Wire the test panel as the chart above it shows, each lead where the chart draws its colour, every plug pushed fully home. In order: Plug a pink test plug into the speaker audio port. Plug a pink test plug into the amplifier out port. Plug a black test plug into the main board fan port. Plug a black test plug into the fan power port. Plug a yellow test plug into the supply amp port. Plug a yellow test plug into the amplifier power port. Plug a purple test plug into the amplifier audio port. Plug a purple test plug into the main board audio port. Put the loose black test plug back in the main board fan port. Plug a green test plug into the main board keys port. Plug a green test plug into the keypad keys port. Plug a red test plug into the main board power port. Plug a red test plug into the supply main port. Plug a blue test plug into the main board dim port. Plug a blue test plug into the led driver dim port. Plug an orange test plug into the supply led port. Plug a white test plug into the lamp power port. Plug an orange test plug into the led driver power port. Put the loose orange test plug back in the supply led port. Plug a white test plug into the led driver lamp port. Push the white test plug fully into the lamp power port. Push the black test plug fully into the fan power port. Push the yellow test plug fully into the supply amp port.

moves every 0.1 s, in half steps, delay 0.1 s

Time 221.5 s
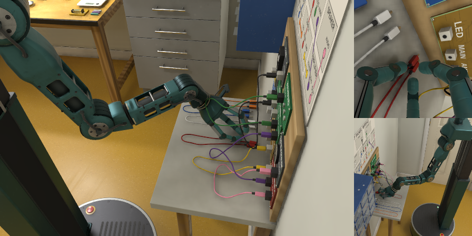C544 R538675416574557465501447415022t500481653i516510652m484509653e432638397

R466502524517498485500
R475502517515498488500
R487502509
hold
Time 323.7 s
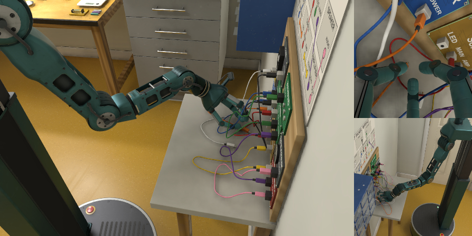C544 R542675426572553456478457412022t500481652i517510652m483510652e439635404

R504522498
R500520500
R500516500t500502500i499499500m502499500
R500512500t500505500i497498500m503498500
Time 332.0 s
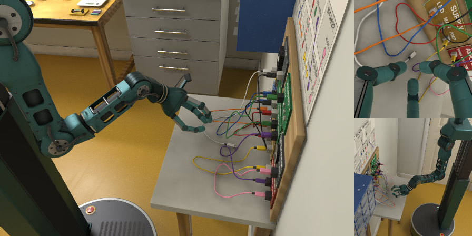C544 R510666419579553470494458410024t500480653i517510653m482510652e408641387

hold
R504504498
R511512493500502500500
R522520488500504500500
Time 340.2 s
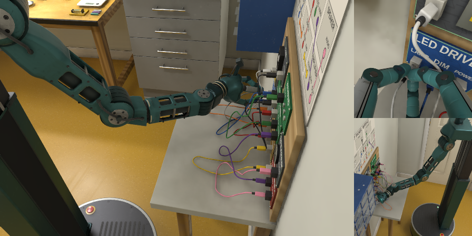C544 R560666451591538518506531405001t500487652i500500646m489506652e450631402

R520500494
R522502495
hold
R515500495
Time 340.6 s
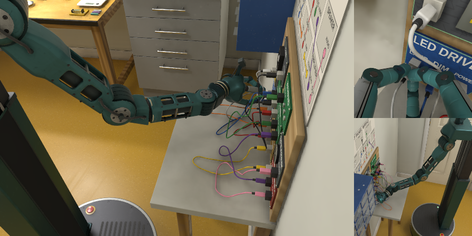C544 R561666451591538518506531405000t500487652i500500646m489506652e451630403

hold
hold
R512500496
R509500496
R504500498t500510495i499499499m513492492
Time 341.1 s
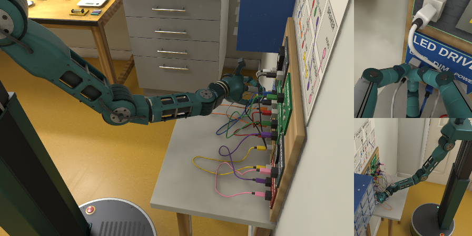C544 R561666451591538518506531405000t500487652i500500646m489506652e451630403

R499500497t500503498i507504503m504497497
R490494496t500494500i516509506m495503500
R479488496t500498500i514508506m497502500
R461480499497498501500t500495500i516509505m494504501
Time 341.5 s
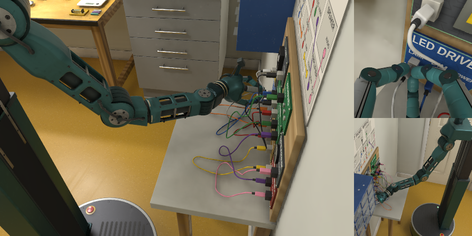C544 R560665450591538517505531405013t500483652i511506651m487508652e448632402

R444474503493496500500i508505502
R431470509484494499500t500497500i503502500m497502500
R422468515476490501500
R415470515470490502500
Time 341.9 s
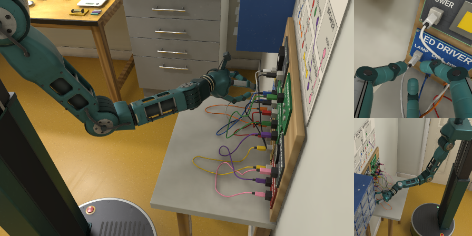C544 R545659452590540517510520403024t500480652i518510653m483510652e435637399

R411474510467490503500
R410476505467488503500
R409478497466488502500
R410482486466488502500
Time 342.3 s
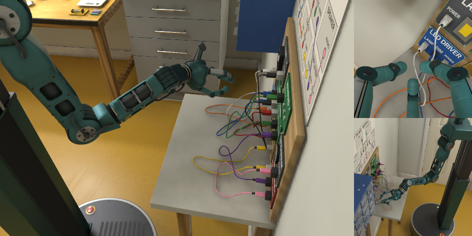C544 R523653453588546514519493402024t500480652i518510653m483510652e422640395

R412484478467488503500
R414484467467488503500
R415484463465488504500
R420484462467488503500
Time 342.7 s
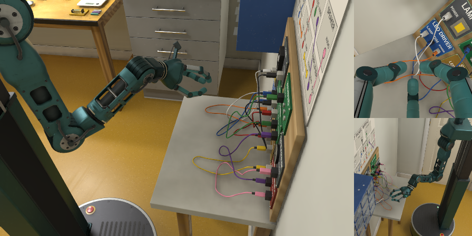C544 R507650446586550510526473407024t500480652i518510653m483510652e412641389

R428486464470490502500
R444490472477492502500
R463494484485494502500
R483498494492496502500
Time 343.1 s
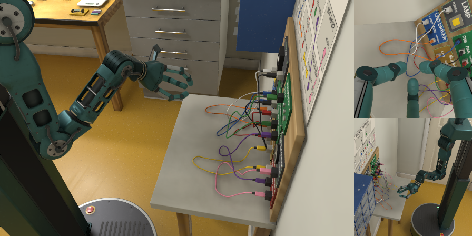C544 R495647440585552507532459415024t500480652i518510653m483510652e406641384

hold
hold
hold
hold
R517498503503502499500t500501499i498499499m502499499
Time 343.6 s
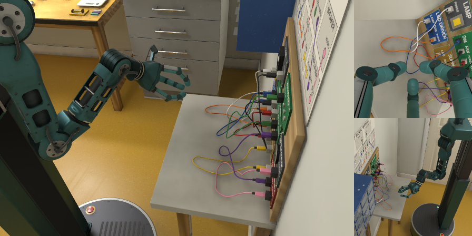C544 R494647440585553507533458416024t500480652i518510653m483510652e406641384

R538494507510506499500t500506498i492495497m507496497
R568486512517510499500t500501499i497499499m502499499
R594480516524514499500t500505498i493496496m507496497
R609478519527516498500t500497502i504502502m497502502
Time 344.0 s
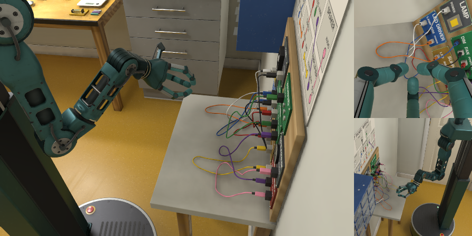C544 R505645442585552507528466410015t500483651i513507651m486508650e415641391

R615476520530516498500
R615476520530516498500t500497502
R615476520530516498500i502501501
R614476522531516496500
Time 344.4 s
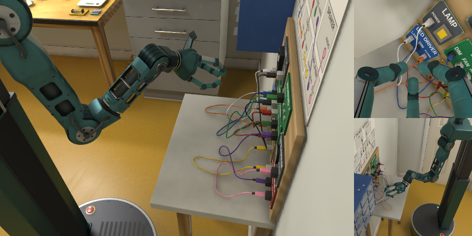C544 R532640447587549507515488402021t500481653i516509653m484509652e431638399

R608480521528516496500
R594490516523512498500
R577500513517508499500
R556512509
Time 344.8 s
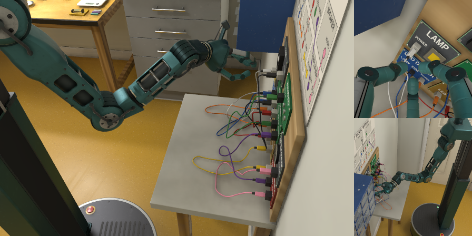C544 R551637450588547507506503400021t500481653i516509653m484509652e445633403

R536520506504502498500
R523520505
R518518505
R512512503
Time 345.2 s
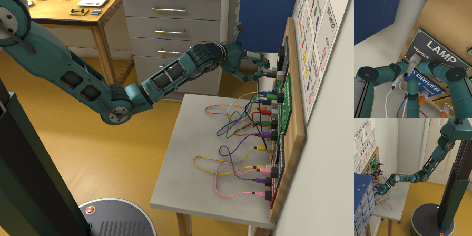C544 R559641451589546507504506400021t500481653i516509653m484509652e449630405

R508508503
hold
hold
hold
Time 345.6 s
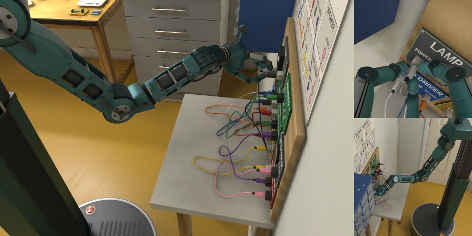C544 R560642452589546507504506400021t500481653i516509653m484509652e450630405

hold
Rt500503500i497498500m502499500
Rt500505500i496497500m504498500
hold
Rt500503499i497498499m503498499
Rt500506496i492495495m508495495
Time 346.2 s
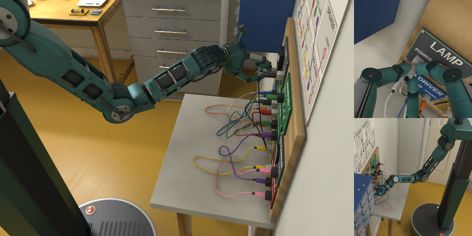C544 R560642452589546507504506400013t500486653i512507653m486508653e450630405

Rt500511494i486492491m515492491
Rt500513493i485491490m517490490
Ri490494494m515491491
Ri493496495
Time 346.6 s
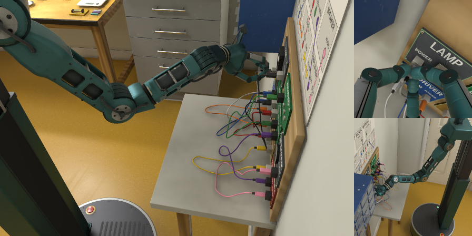C544 R560642452589546507504506400004t500487651i504502647m488507651e450630405

Rt500507497i498499499m510494495
hold
Rm510494495
hold
R501500498
R506500499
R509500496
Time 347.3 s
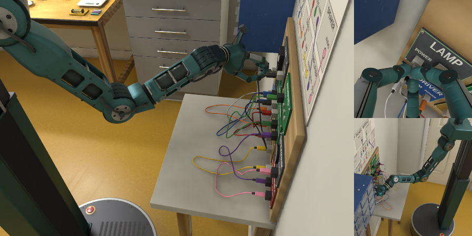C544 R560642452589546507504506400004t500487652i504502647m488507652e450630405

R512500496t500508496i497498498m511493494
R517500496t500510495i496497497m512492492
R519500496t500511494i494496496m514491491
R519500496i494496496m515490491
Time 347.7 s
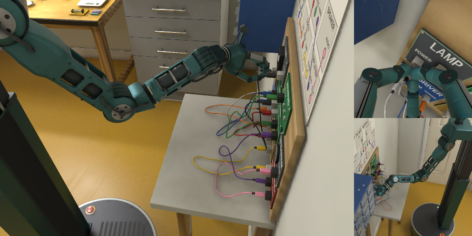C544 R561642452589546507505506400003t500488651i503502647m488507651e452629405

Rm514490491
Rm514490491
Rm514490491
Rm514490491
R512500496m514490491
Ri495497497m514490491
R508500498t500506498i497498499m507495496
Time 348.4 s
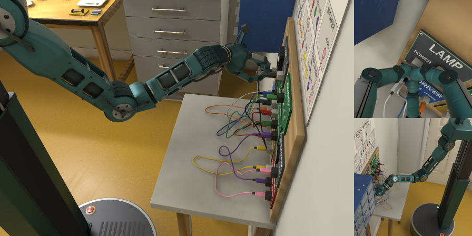C544 R561642451588546507505506400003t500488651i503502646m488507651e452629405

R504500498t500501500i499500500m501500500
R498498496t500499500i501500500m499500500
R489492495t500499500i502501500m499501500
R474478496t500501499i501500500m501500500
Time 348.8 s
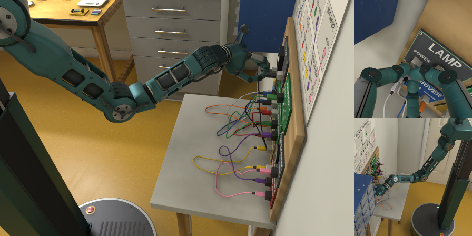C544 R560641451589546507504506400007t500485652i504502646m487508652e450630405

R458462495497500501500t500501499i501501500m500500499
R444446491494500501500t500497500i505503502m498501500
R435434483489500503500t500495501i509505504
R436428469485500505500i510506504m497502501
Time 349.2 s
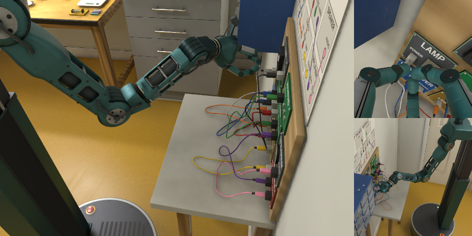C544 R549631449588547505505502400011t500484652i507504648m486508651e445633404

R449426454482500505500t500497501i508505504
R469428436481502504500i506503503m498501501
R490432418478502505500
R505444406477500507500
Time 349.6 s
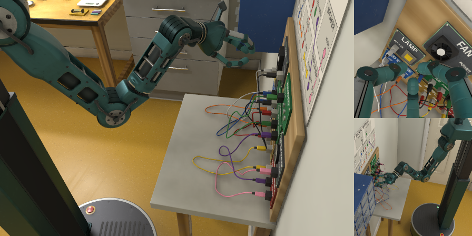C544 R542616436587550498505489401021t500481652i516509652m484509652e448631403

R515460401477500507500
R520482411480502506500
R521504433485502505500
R524520458490500501500
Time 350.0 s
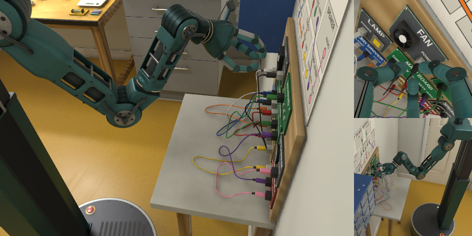C544 R545612418585552491505475403022t500481653i516509652m483510652e456628397

R526526481496500500500
R525524494
R522520499
R515516498
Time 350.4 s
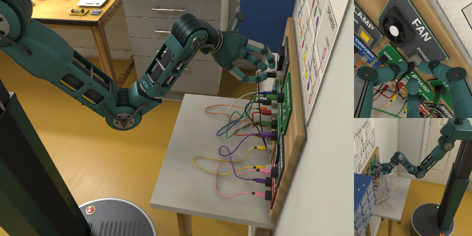C544 R551617415585552490505473404022t500481653i516509652m483510652e456628396

R508510498
R504504500
R502502501
hold
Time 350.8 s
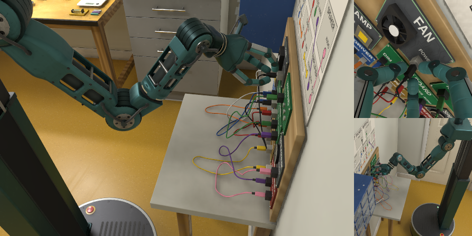C544 R552618415585552490505473404022t500481653i516509652m483510652e456628396

hold
Rt500505500i496497500m504498500
hold
Rt500505500m504498500
Rt500504499i495497498m505497498
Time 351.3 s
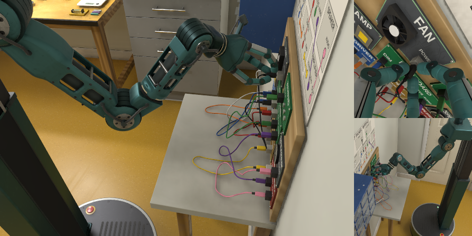C544 R552618415585552490505473404014t500485653i513507653m486508653e456628396

Rt500509496i489494494m511494494
Rt500513493i484491490m517490490
Rt500513493i486492491m517490490
Rt500513493i491495494
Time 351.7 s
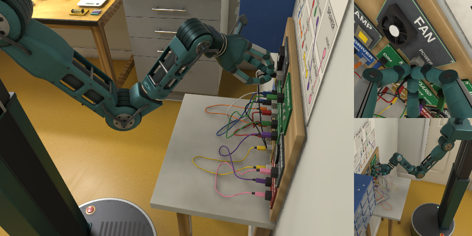C544 R552618415585552490505473404004t500487652i504502648m489507652e456628396

Ri492495495
Rt500509496i497498499m511493494
hold
R503500499
R506500499i497498498
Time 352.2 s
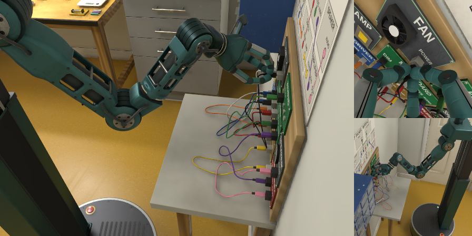C544 R552618415585552490505473404004t500487652i503502648m488507652e456628396

R511500497
R514500497t500511495i495497497m513492493
R517500496t500512493i494496496m514491491
R519502496t500514492i493496495m516490490
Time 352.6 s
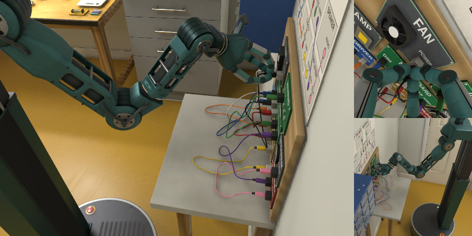C544 R552618415585552490506473404003t500487652i503502647m489506651e457627396

R518502495m515490491
Rt500513493i494496496m515490491
R515504495m515490491
Rm515490491
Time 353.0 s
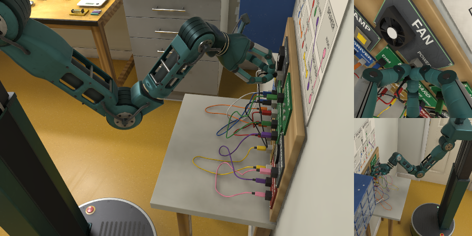C544 R553618415585552490506473404002t500488652i502501647m489506651e457627396

Rm515490491
Rm515490491
R512504496m515490491
R509504496t500507497i497498498m508495496
R506502499t500501500i499500500m501500500
R498498499t500499500i501500500m499500500
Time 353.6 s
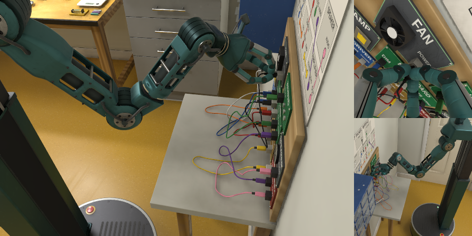C544 R553618415585552490505473404003t500487652i502501647m488507651e457627396

R490492501t500498500i502501500m499501500
R473486502t500501499i501500500m501500499
R450480504t500500499i501501500m500500499
R429482505t500497499i504502500m497501499
